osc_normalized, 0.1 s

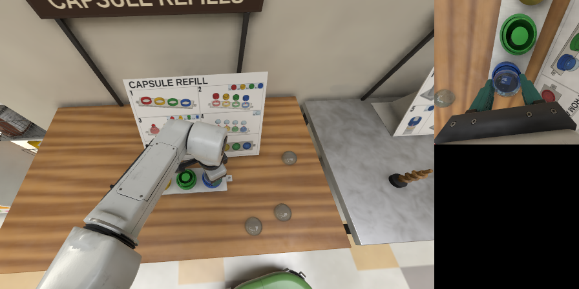R 684 148 59, 0 0 -100, 97 23 0, 55. Base. Head -15 62. Camera 504 179 609, 45 -12 -88, -26 -97 0

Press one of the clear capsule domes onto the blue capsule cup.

[0.001, 0.002, 0.003, 0.000, 0.000, 0.028, 0.06, 0.000, 0.000, 0.000, 0.000, 0.000]
